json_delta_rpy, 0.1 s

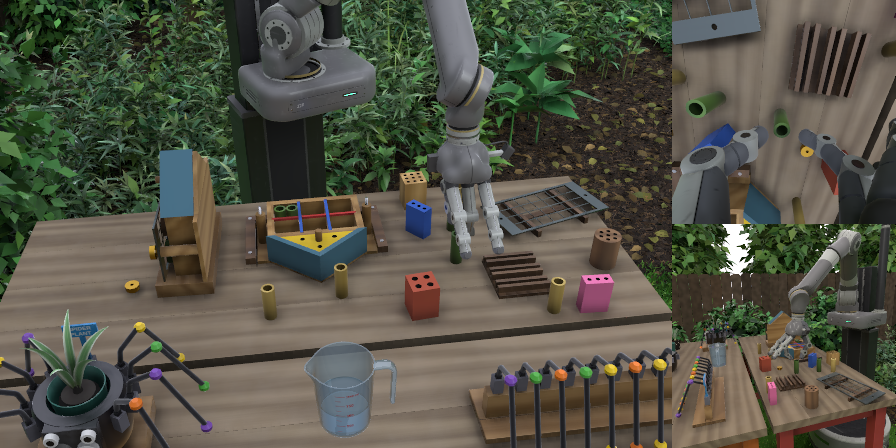R 600 111 95, 7 -1 -100, 96 -25 7, 39, tips 0 -32 176, 30 125 157, 0 30 178, -30 124 157. Base. Camera 1534 -568 863, -76 34 -56, 43 90 -4

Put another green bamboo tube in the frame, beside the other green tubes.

{"arm": {"position": {"x": -0.1, "y": -0.1, "z": -6.3}, "grip": 0.20, "thumb": {"thumb_x": 0.0, "thumb_y": 3.0, "thumb_z": 0.0}, "middle": {"middle_x": 0.0, "middle_y": -2.4, "middle_z": 0.0}}}
